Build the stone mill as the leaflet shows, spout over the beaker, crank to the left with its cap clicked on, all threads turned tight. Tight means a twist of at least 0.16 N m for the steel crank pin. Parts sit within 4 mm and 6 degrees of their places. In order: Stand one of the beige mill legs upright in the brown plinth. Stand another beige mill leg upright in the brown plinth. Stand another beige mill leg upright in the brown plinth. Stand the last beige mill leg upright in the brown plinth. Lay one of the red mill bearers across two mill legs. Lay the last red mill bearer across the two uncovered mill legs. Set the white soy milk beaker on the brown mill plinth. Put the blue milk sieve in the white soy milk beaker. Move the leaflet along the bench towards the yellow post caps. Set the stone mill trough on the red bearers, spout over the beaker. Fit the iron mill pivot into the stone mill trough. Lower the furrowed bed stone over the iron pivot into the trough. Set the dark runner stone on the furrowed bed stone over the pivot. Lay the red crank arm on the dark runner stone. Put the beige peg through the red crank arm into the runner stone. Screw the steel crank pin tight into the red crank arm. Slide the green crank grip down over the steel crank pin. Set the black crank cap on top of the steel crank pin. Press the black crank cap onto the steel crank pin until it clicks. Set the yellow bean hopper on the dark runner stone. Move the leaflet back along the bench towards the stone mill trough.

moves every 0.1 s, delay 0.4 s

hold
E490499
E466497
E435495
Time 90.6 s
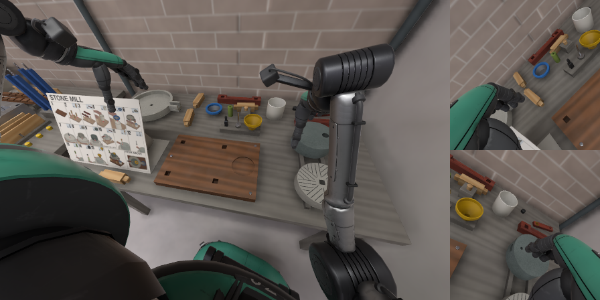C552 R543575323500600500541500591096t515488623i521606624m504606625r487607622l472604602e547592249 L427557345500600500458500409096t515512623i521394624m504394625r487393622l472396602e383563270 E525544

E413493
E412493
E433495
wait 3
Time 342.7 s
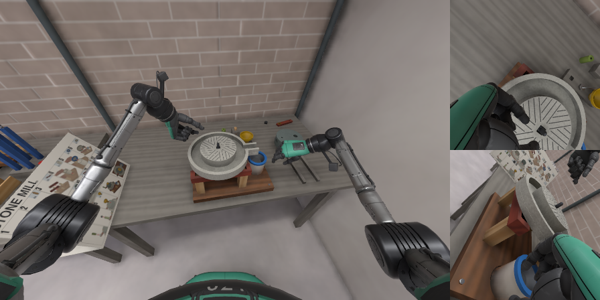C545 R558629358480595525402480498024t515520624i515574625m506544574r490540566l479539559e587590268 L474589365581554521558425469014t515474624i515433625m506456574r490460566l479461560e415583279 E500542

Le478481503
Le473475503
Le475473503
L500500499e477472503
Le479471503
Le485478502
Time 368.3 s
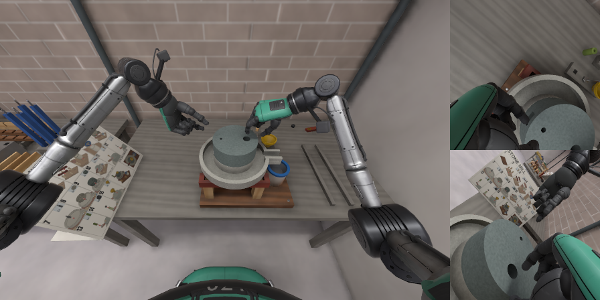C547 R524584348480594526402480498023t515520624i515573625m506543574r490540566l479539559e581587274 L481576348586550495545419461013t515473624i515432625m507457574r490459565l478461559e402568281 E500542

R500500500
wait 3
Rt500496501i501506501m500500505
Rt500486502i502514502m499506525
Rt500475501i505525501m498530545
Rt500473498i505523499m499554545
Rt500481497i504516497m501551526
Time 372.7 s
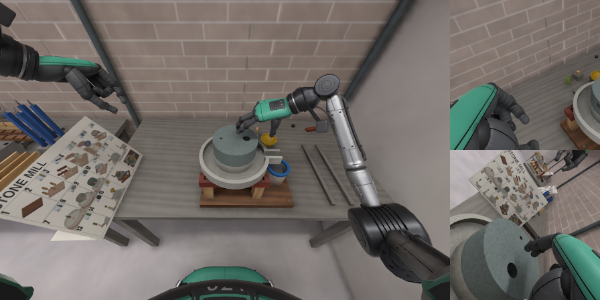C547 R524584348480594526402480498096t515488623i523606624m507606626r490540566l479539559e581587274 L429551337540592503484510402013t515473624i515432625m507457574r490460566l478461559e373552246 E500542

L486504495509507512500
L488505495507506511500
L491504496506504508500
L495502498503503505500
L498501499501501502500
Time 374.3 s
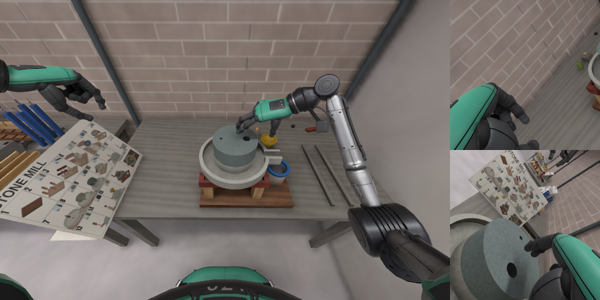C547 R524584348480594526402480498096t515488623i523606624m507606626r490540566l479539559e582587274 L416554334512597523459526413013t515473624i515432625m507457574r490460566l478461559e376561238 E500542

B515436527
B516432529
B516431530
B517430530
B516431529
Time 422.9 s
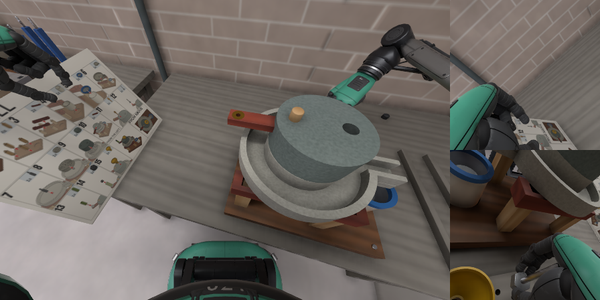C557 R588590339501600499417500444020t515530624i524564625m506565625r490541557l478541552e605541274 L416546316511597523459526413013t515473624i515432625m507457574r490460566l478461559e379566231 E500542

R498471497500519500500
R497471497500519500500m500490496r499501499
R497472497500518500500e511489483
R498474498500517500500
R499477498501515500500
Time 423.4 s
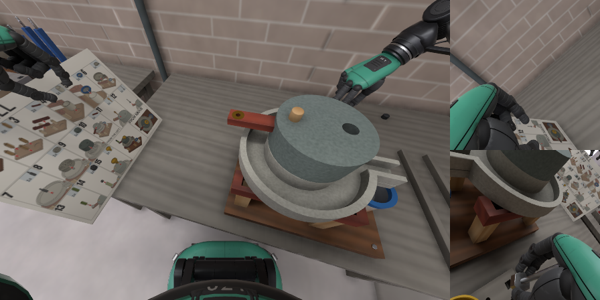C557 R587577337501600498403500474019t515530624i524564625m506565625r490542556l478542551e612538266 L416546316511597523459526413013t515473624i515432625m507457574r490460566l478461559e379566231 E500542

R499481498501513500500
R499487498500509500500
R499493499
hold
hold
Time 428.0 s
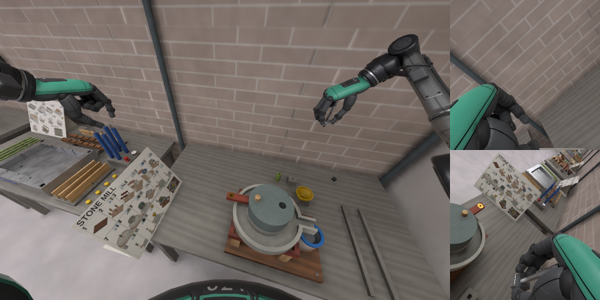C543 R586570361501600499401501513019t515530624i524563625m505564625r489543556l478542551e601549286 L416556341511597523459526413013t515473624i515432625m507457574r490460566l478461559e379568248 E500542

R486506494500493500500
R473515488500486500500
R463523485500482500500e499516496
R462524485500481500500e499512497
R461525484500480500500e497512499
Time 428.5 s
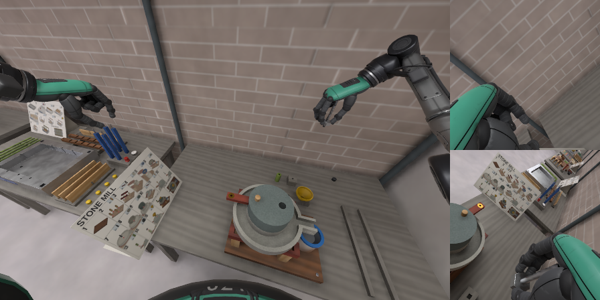C543 R586570361501600499401501513019t515530624i524563625m505564625r489543556l478542551e601550286 L416556341511597523459526413013t515473624i515432625m507457574r490460566l478461559e379568248 E500542

R461525484500480501500e493514501
R461526484500480501500e494509502
R461525485500480500500e492507503
R461525485500480500500t500517495e489509505
R460525484499480500500
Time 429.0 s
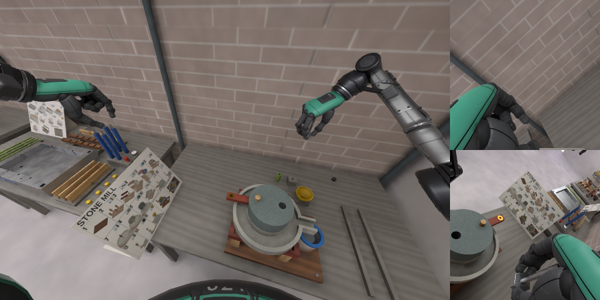C543 R571580355502600499401502487019t515530624i524563625m505564625r489543556l478542551e600557285 L416556341511597523459526413013t515473624i515432625m507457574r490460566l478461559e379568248 E500542

R461526484499480500500
R461525484500480501500e485506508
R461525484500480501500e485503508
R462525484500480500500
R462525485500480500500
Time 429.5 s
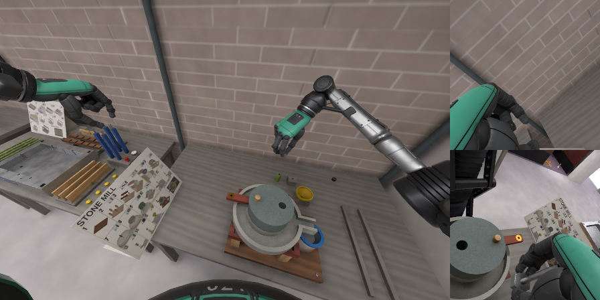C543 R551593348502600500412501453019t515530624i524563625m505564625r489543556l478542551e595562287 L416556341511597523459526413013t515473624i515432625m507457574r490460566l478461559e379568248 E500542

R461526485500481500500
R461525485500481500500
R461525484500480500500e473502510
R463524484500481501500e473499511
R465522486500482501500
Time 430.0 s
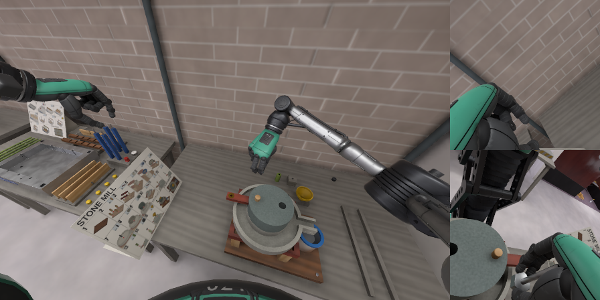C543 R530608339501600500436501423019t515530624i524563625m505564625r489543556l478542551e585566291 L416556341511597523459526413013t515473624i515432625m507457574r490460566l478461559e379568248 E500542

R471519488500485500500
R477514491500488500500
R487508494
hold
R500500500501500500500
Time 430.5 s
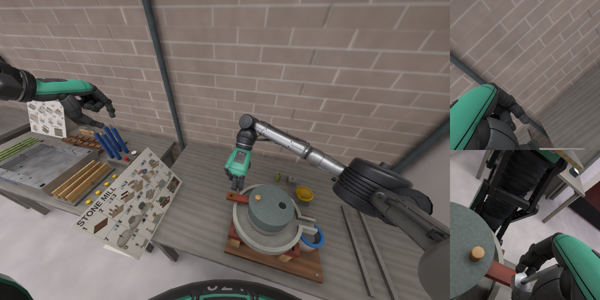C543 R513619332501600499462500407019t515530624i524563625m505564625r489543556l478542551e571569295 L416556341511597523459526413013t515473624i515432625m507457574r490460566l478461559e379568248 E500542

R501499500
hold
hold
R500500499499500500500
R501502498498500500500
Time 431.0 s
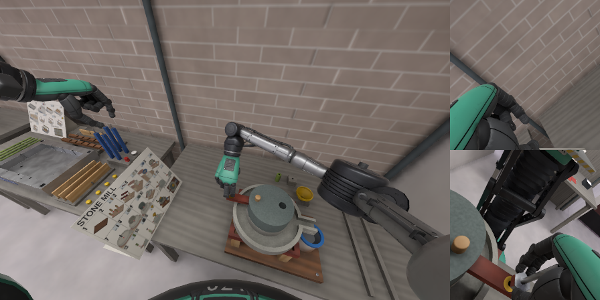C543 R505624329501600500475500403019t515530624i524563625m505564625r489543556l478542551e565570296 L416556341511597523459526413013t515473624i515432625m507457574r490460566l478461559e379568248 E500542

R501504498497500500500
R501504499
R500504499
R500503500
R500503500
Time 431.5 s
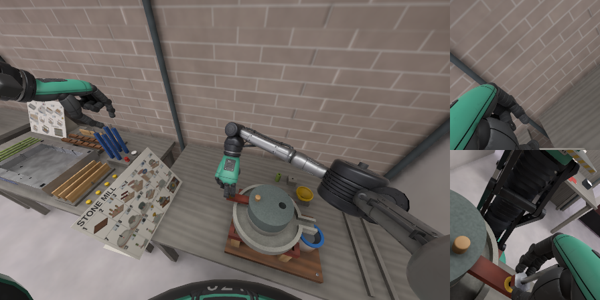C543 R505625328501600499475499403019t515530624i524563625m505564625r489543556l478542551e565570296 L416556341511597523459526413013t515473624i515432625m507457574r490460566l478461559e379568248 E500542

R501502500
R501503499
R500504500
R500505500
Rt499518494
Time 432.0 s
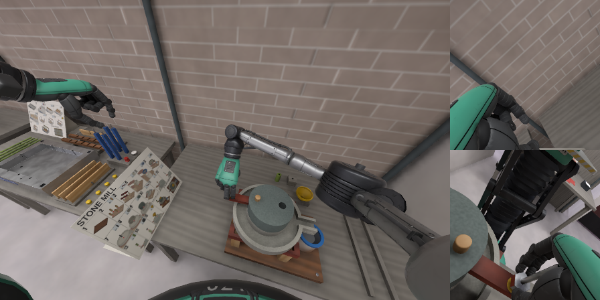C543 R505627328501600497475498403019t515530624i524563625m505564625r489543556l478542551e564571296 L416556341511597523459526413013t515473624i515432625m507457574r490460566l478461559e379568248 E500542

R500501500
R500499500
hold
hold
R500500500
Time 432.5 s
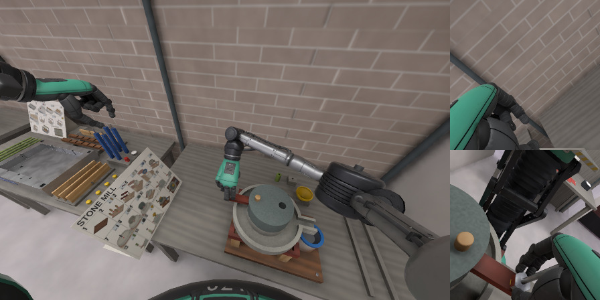C543 R505629328501600497475498403019t515530624i524563625m505564625r489543556l478542551e563571296 L416556341511597523459526413013t515473624i515432625m507457574r490460566l478461559e379568249 E500542

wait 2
R500500500500511500500
R500500500500523500500
R500500500500529500500
R500500500500530500500
R500500500500530500500
R500500500501531500500
R500500500501531500500t502517495m501489495
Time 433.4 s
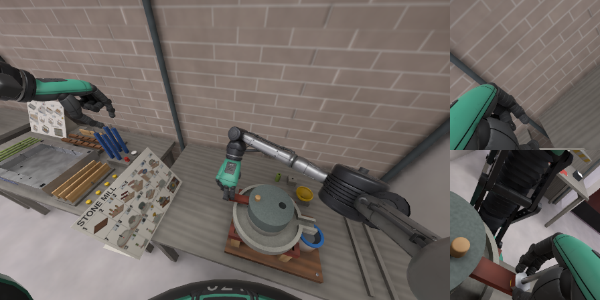C543 R505629328501600497466498406019t514530624i524563625m505565625r489543556l478542551e567573294 L416556341511597523459526413013t515473624i515432625m507457574r490460566l478461559e379568248 E500542

R500499500501532500500e528505483
R500500499500532500500
R500500499500533500500
R500500499500534500500
R500500499501534500500t504517494i498494498
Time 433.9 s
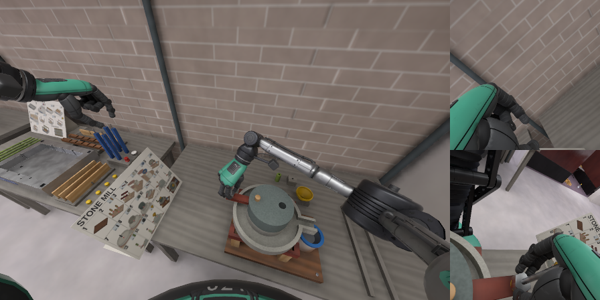C543 R505629328501600498420499440019t513530624i524563625m506565625r489543556l478542551e580578287 L416556341511597523459526413013t515473624i515432625m507457574r490460566l478461559e379568248 E500542

R501500500501534500500
R501500500500535500500
R501500500500535500500
R501500500500535500500
R500499500500535500500
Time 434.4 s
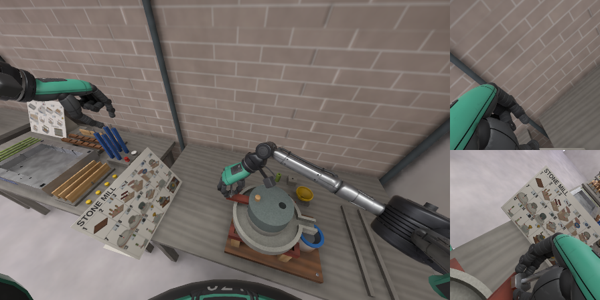C543 R504629327500600499400500494019t513530624i524563625m507565625r489543556l478542551e591580278 L416556341511597523459526413013t515473624i515432625m507457574r490460566l478461559e379568248 E500542

R500500500500535500500
R500500500500534500500
R501500500500534499500
R501500500500533499500
R501500500500533499500
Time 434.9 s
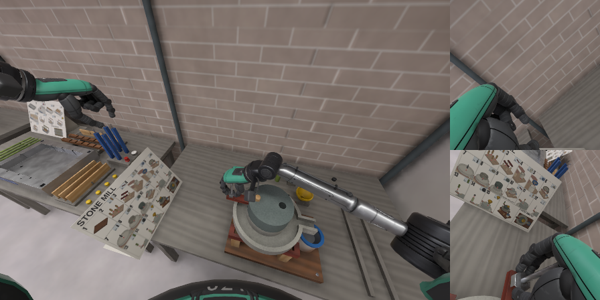C543 R504629327500600499414500552019t515530624i524564625m507565625r489543556l478542551e596583270 L416556341511597523459526413013t515473624i515432625m507457574r490460566l478461559e379568248 E500542

R501500500500532500500
R501500500500531500500
R501499500500531499500
R501500500500530499500
R501500500500530499500
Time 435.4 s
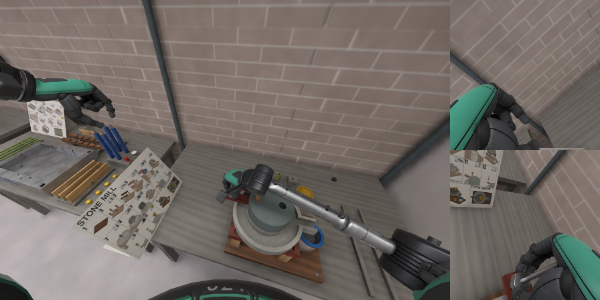C543 R504629328500600500457500590019t516530624i524564625m507565625r489543556l478542551e590591266 L416556341511597523459526413013t515473624i515432625m507457574r490460566l478461559e379568248 E500542

R501500500500527499500e474508503
R501500499500518499500
Rt500517496i499492498m499489496
hold
hold
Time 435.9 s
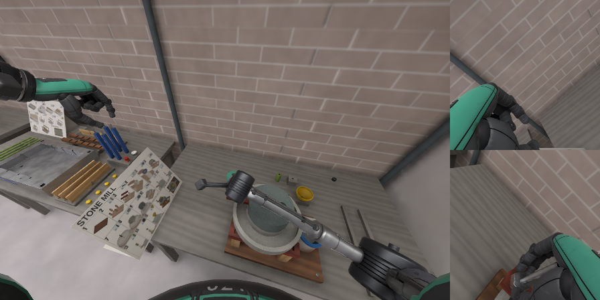C543 R504628328500600500510500600019t516530624i524564625m507565624r489543556l478542551e577598265 L416556341511597523459526413013t515473624i515432625m507457574r490460566l478461559e379568248 E500542

hold
R501500500500500500500
Rt499517494
hold
hold
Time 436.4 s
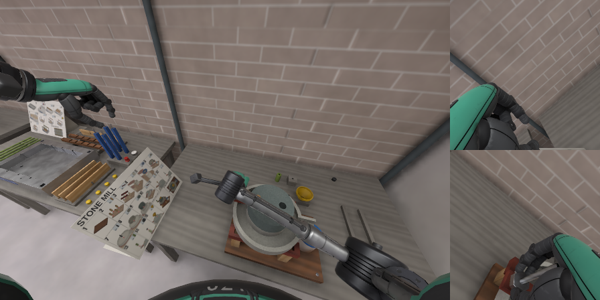C543 R504628328501600500526500597019t517530624i524564625m507564625r489543556l478542551e573599266 L416556341511597523459526413013t515473624i515432625m507457574r490460566l478461559e379568248 E500542

Rt499511497i499495499m500494498
Rt500502500i500499500m500499500
R501499500t500499500i500501500m500501500
R500498500t500499500i500502500m500501500
R500496500t500498500i500502500m500502500
R500494499500496500500t500498500i500503500m500503500
R500495499500482500500t499492500i499507500m500507500r500499502l500499502
R500497500500465500500t499491500i499509500m500508500r500499503l500499503
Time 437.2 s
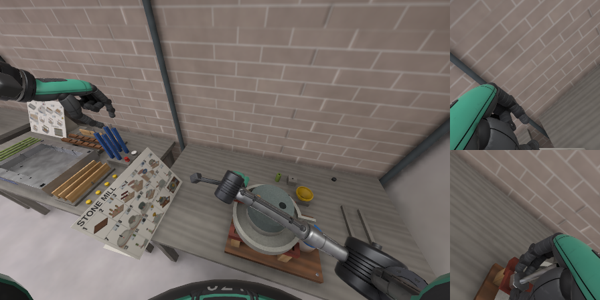C543 R504628328501600500527499596021t517529625i525564626m507565625r489543556l478542551e572599266 L416556341511597523459526413013t515473624i515432625m507457574r490460566l478461559e379568248 E500542

R500499500500454500500r500498507l501498506
R500499500500450500500t499497500r500500505l501499503e543476502
R500499500500448501500r500499503l501498504
R501499501499446501500r500500502l501499503
R501499501499444501500m499500500r500500502
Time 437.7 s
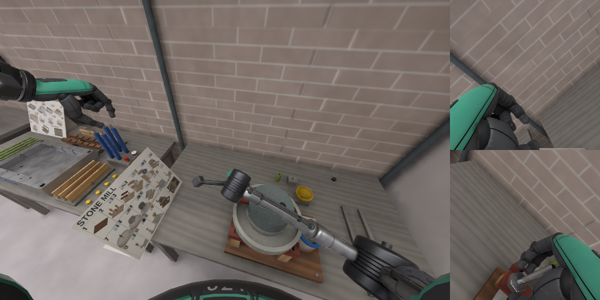C543 R504627328501600500504500600036t516522625i524572626m507572625r490542557l478541552e578597266 L416556341511597523459526413013t515473624i515432625m507457574r490460566l478461559e379568249 E500542

R500498501500443501500r500500502
R500498501500443501500r500500502l500500501
R500499501499443501500l500500501
R500499501499443501500
R500498501499444501500r500500501
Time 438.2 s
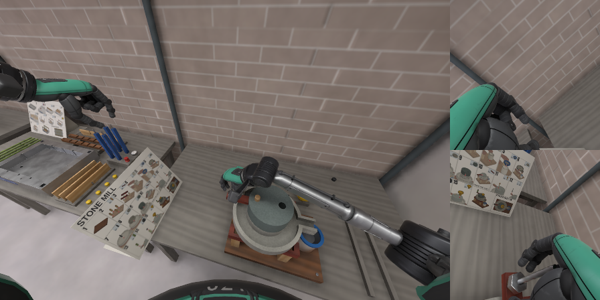C543 R504627328502600500423502564042t515518625i524576626m507575625r490541563l479539558e595585270 L416556341511597523459526413013t515473624i515432625m507457574r490460566l478461559e379568248 E500542

R500498501499446501500
R499498501499448501500
R499499500499450500500
R499499500499454500500
R500499500499468500500
